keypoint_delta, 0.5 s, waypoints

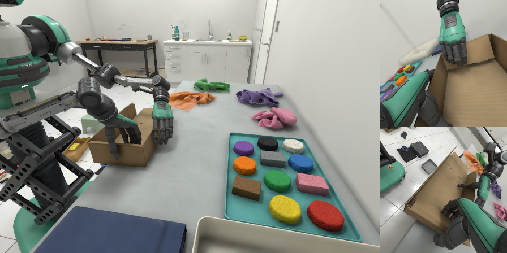R -217 362 514, 11 97 -23, 20 21 96, 54, tips 15 12 125, 21 82 125, 4 81 125, -12 77 121, -27 80 109. L -133 389 643, -14 96 -23, -26 19 95, 96, tips 16 27 115, 22 -120 115, 4 -120 117, -12 -121 113, -28 -116 93. Base. Camera 1228, 0 47 88, 100 0 0

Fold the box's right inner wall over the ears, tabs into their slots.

R505518490504503517498496484t500511499i500493500m500495500r500495500l500495500 L495512503506503494500495494t493494503i502501500m500500500r500500500l500498499 B500500500
